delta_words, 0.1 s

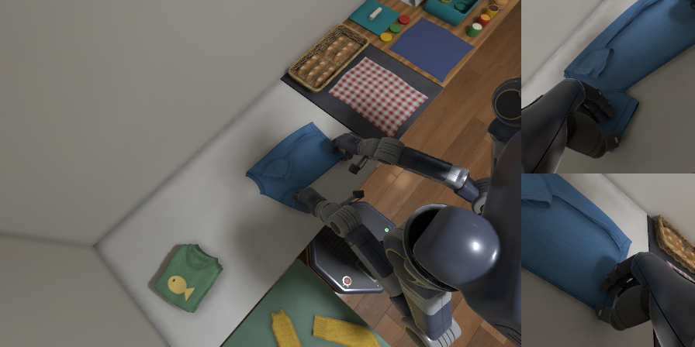R 265 914 417, -2 100 3, -63 -4 78, 22, tips 15 28 125, 21 65 126, 4 66 125, -12 66 122, -28 68 109. L 137 914 230, -2 100 3, 63 3 -78, 24, tips 15 -28 124, 21 -66 125, 4 -67 125, -13 -67 122, -27 -69 110. Base. Camera 930, -4 94 35, 100 4 0

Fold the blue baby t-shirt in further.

R left 1 down 1 tipaway 0 close 10t502511497i500494498m500497499r500494500l500494500 L down 2 away 1 close 10t501488498i500505500m500503499r500505500l500505500 B500500500
